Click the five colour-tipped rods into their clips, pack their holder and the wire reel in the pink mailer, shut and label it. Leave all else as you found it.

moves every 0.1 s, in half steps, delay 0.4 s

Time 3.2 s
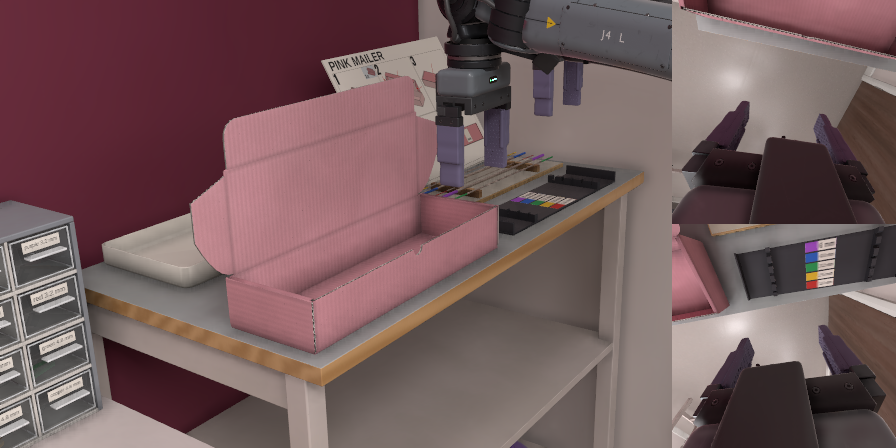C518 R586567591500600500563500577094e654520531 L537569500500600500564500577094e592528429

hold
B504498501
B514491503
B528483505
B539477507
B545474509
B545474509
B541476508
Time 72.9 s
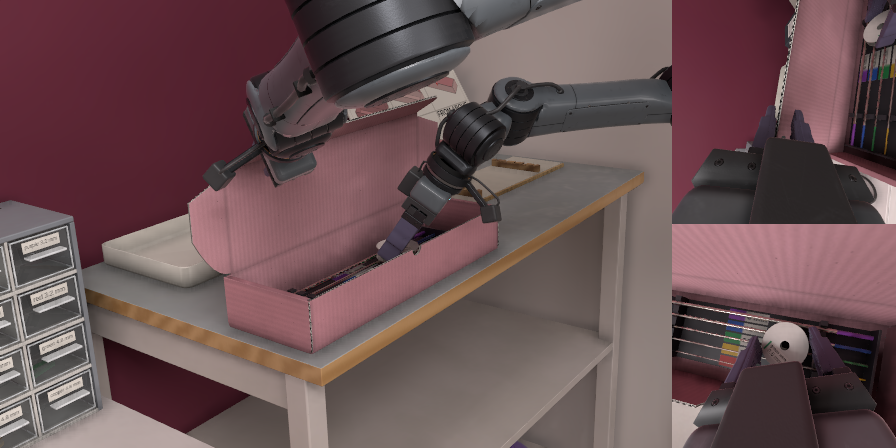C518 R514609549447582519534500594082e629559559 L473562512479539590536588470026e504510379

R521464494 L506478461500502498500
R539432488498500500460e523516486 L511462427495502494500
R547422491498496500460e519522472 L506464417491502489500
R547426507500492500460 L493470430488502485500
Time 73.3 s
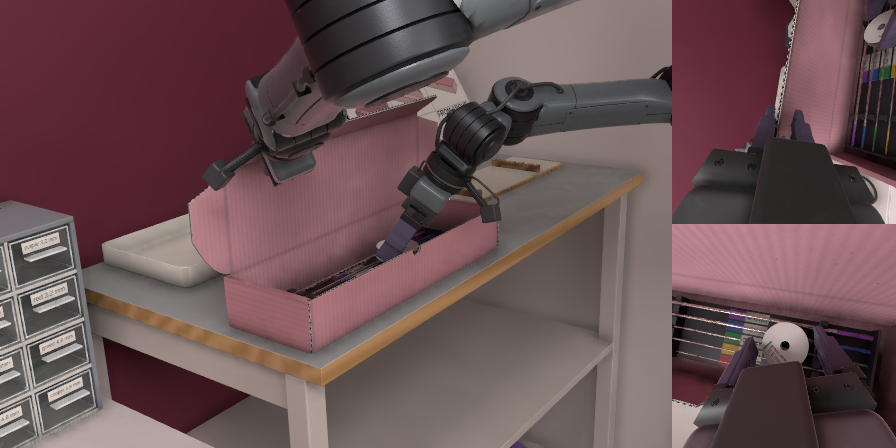C518 R514608549447582519534500594082e629559559 L473562512479539590536588470026e504510379

R543440530502482500500 L479480448484502480500
R540456542502472500460e510490517 L472488459479502474500
R541462550500468498500e522462564 L466490463477500472500
R542464554500466498500e535442587 L466492465475500470500
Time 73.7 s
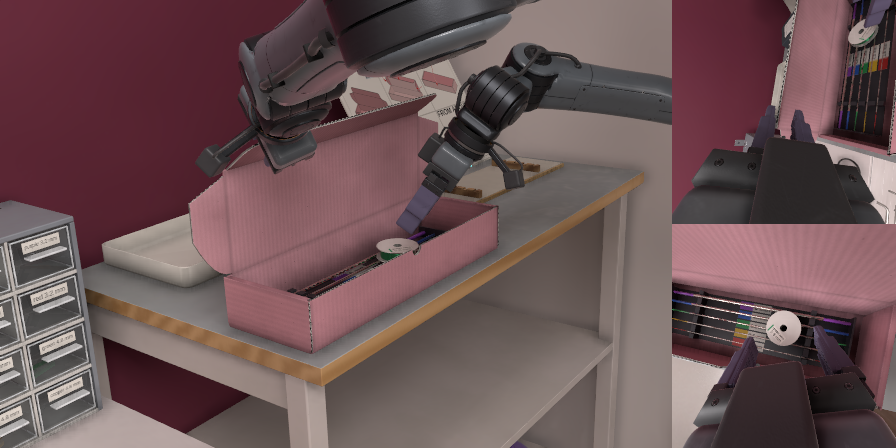C518 R523594547446582517532501595075e633562556 L474555497483544588541585466026e508504368

R540466554500464500500e547434590 L467498471475502470500
R542466554500464500500e551428583 L466502477477500472503
R542464554498466500500e552422575 L465508487477500472500
R541464552498466500500e551418565 L463516496475502472500
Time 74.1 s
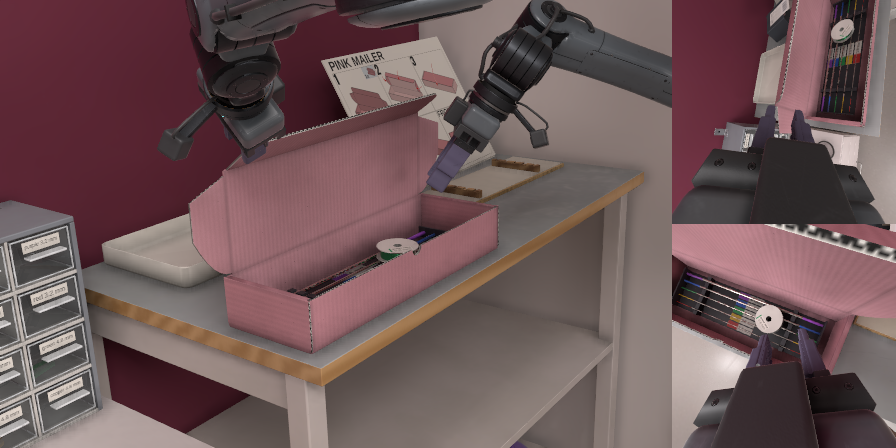C518 R532584556443582506511500599032e637560560 L468552487493559580556569454026e508498365

R539466552500464500500e546418556 L465524508475502472500
R537466553498464500500e539418546 L465528516477500472500
R531468553498466500500e526426538 L466530521477500472500
R521472550500468500500e509436529 L468532523477500472500e485478654
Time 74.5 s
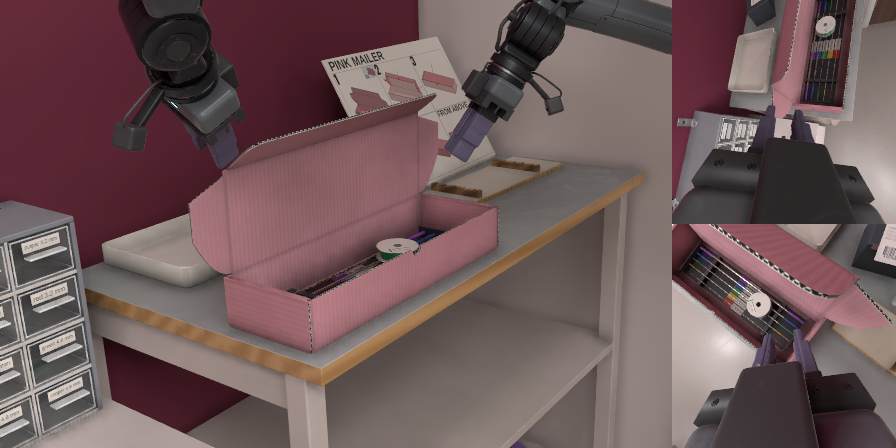C518 R541577568443582491485500599028e648545578 L460553483508572569568546443026e503494374

R508480543500472500500e492452523 L474528519480500478500e502482657
R500484536500476500500e481466516 L475522513484500483500e517500651
R495488529500478500500e473472513 L475522513486498485500e528526638
R487490533500476500500e457472512 L481510512489500489500
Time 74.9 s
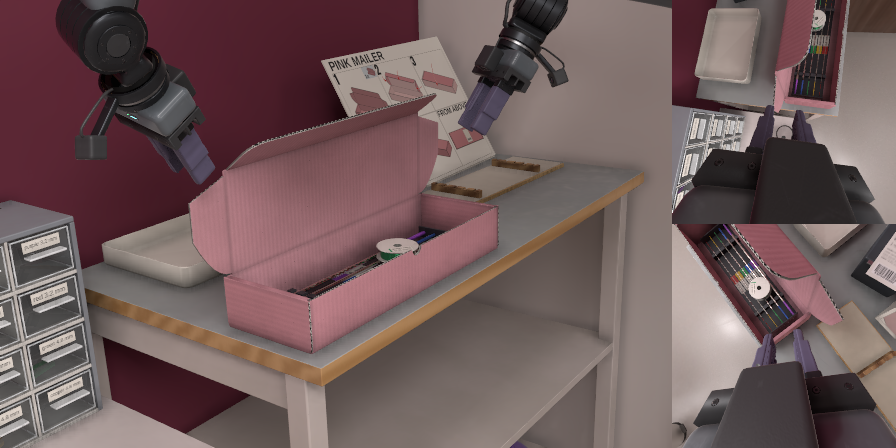C518 R549569581448582475457500590028e656524590 L452561487528580553576516437029e496489409

R472488545498472500500e431462513
R457490549498468500500e406450509
R450492545500466500500e387446499 L498502498
R461492536502476500500e405452495
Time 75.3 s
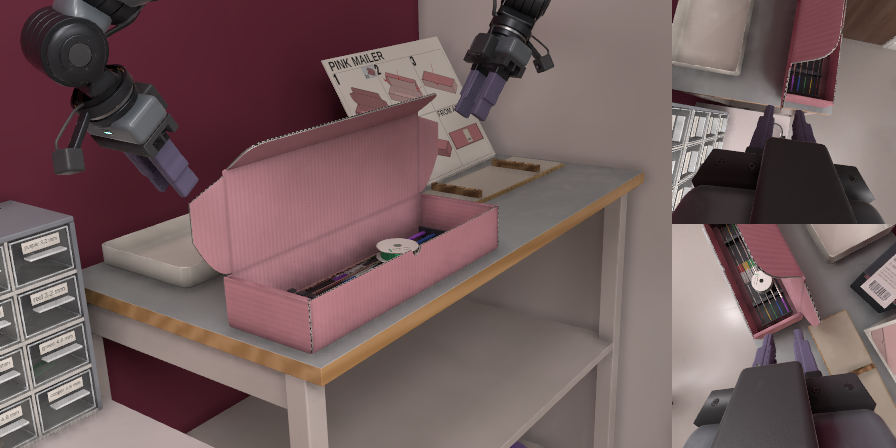C518 R548567587453582467443500582028e653518592 L448564490536581546577502436029e500491432

R482494520502490500500
hold
hold
L500500500
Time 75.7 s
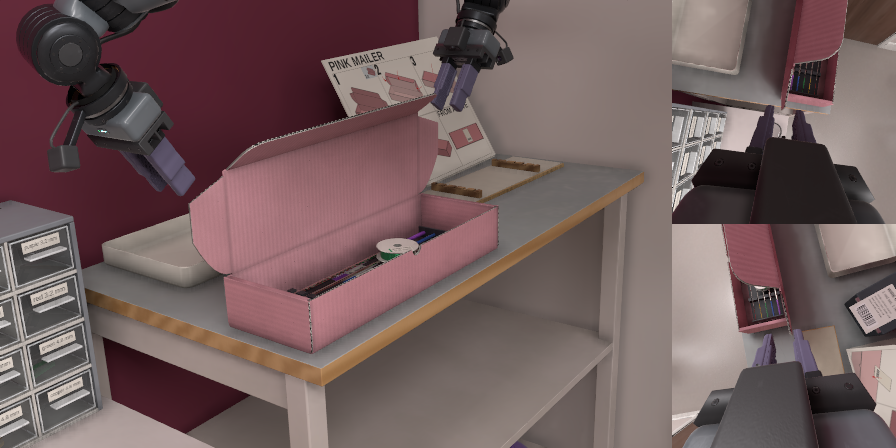C518 R538564598462581455424500565028e628506594 L447564490537581545577500436029e501492437

hold
hold
hold
hold
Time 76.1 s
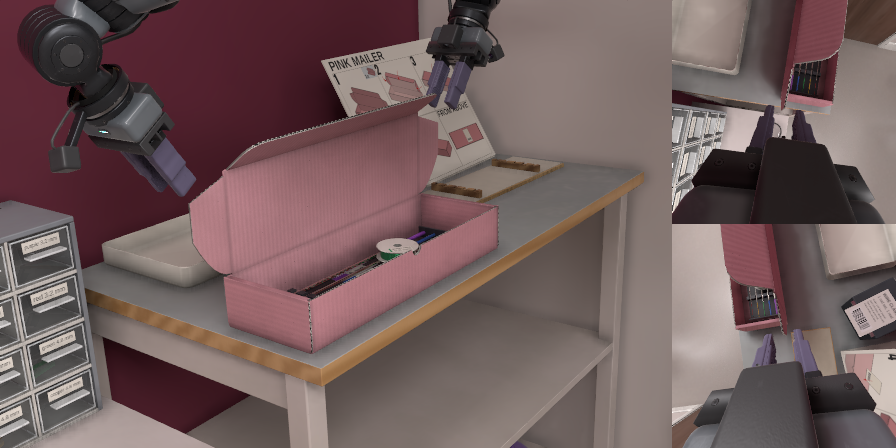C518 R538564599463581455423500564028e627505594 L447564490537581545577500436029e501492437

R493516491 L507514509
R486532483e500504498 L514530517
R484538480e498500498 L518538520
R484534481e496502498 L516536522
R484536480e496502498 L514536523
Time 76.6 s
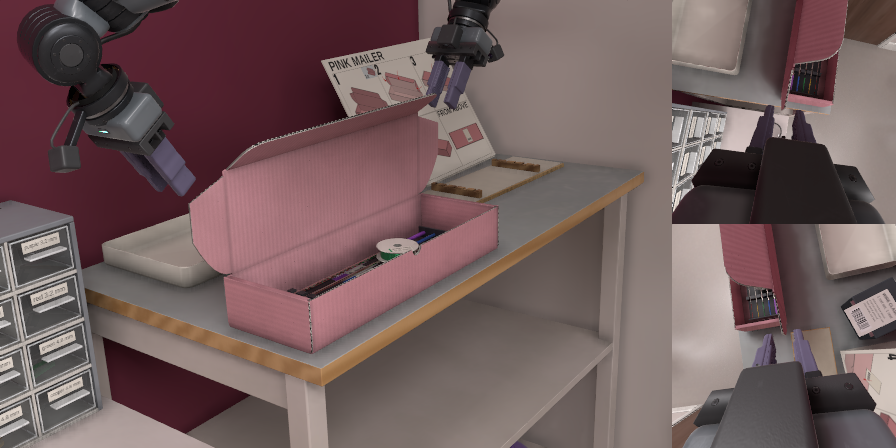C518 R538565598463581455423500564028e627506593 L448565491537581545577500436029e501493437

R484534480e496502496 L514534519
R491520489 L509520511
L502506504
hold
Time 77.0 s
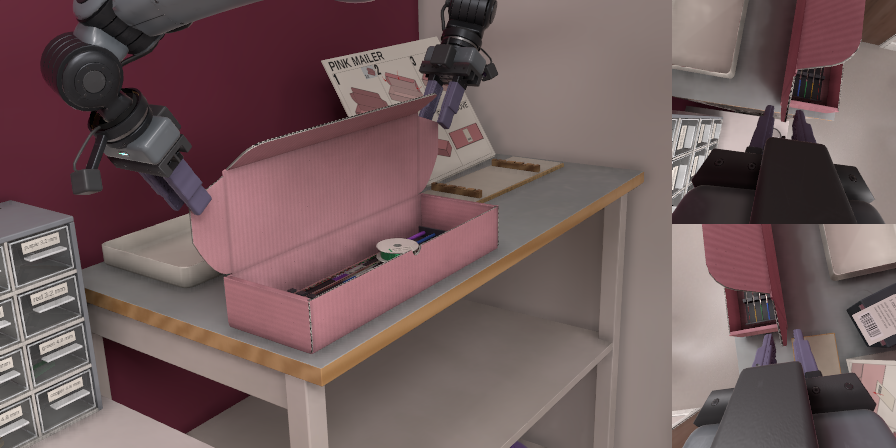C518 R534574594463581455423500564028e626506593 L451574496537581545577500436029e502498440

R500500500500500500472 L500500500500500500471
hold
hold
hold
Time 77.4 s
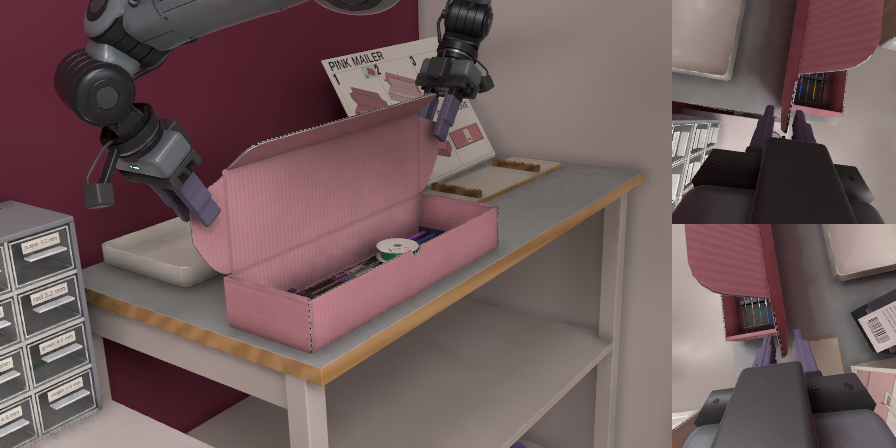C518 R533576592463581455423500564028e625506593 L453576497537581545577500436029e503499440

hold
hold
hold
hold
hold
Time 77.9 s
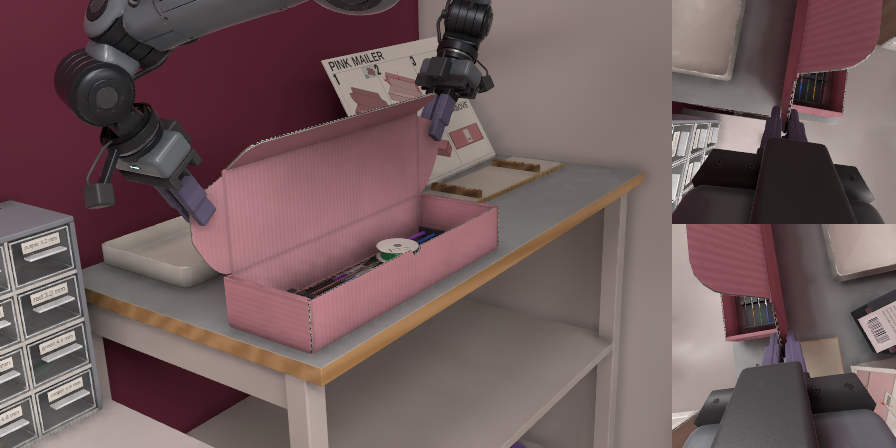C518 R533576592463581455423500564005e625506593 L453576497537581545577500436006e503499440

Le497496494
L500502500e492490485
Le492488481
R504504496502512502500 L504504498500490500500
R507504491502526502500 L510506495502474500500
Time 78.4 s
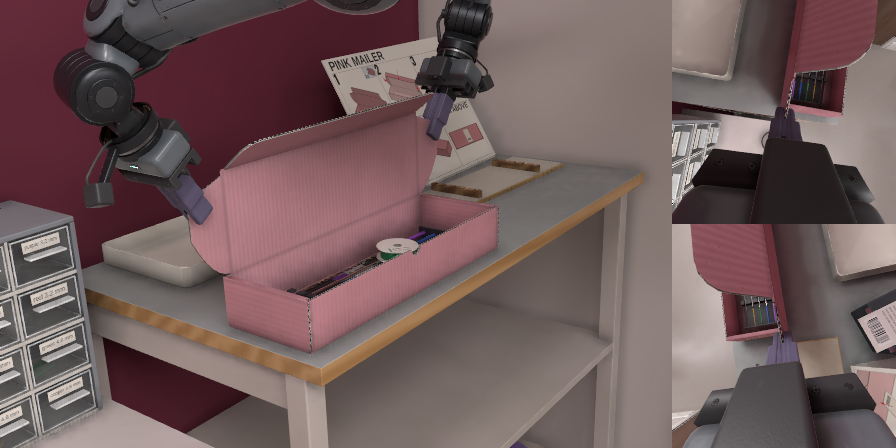C518 R533576592463581455423500564002e625506593 L453576497537581545577500436002e503499440

R509504489502534502500 L515506492502466502500
R511504487502536504500 L517506492504464500500
R511504487502536504500 L517506492504464500500
R509504487500536504500 L518504494506464501500
